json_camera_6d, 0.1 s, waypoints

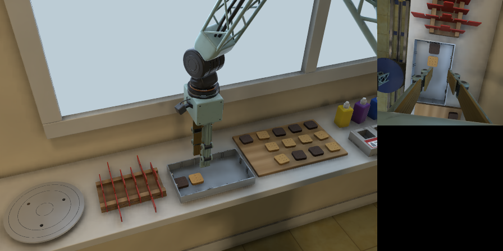R 41 94 1199, 0 80 59, -33 -56 76, 52. Camera 873, -1 -80 -60
{"arm": {"position": [0.041, 0.094, 1.199], "rotation": [-0.944, 0.196, -0.265, -0.329, -0.561, 0.760], "gripper": 0.052}}

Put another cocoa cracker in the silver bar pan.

{"arm": {"position": [0.081, 0.071, 1.229], "rotation": [-0.944, 0.208, -0.256, -0.329, -0.557, 0.762], "gripper": 0.052}}
